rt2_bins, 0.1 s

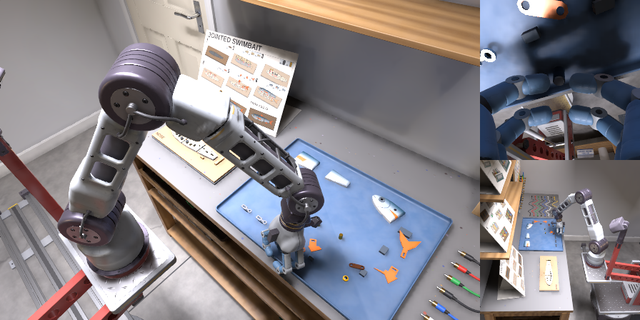R 586 -360 22, -23 8 -97, -34 -94 0, 17, tips 19 -16 131, 18 17 131, -18 16 130, -18 -16 131. Base. Camera 290 -616 806, 44 54 -72, 70 -71 -9

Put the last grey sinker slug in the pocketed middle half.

0 128 128 128 128 128 128 219 128 128 128 128 128 128 128 128 128 128 128 128 128 128 128
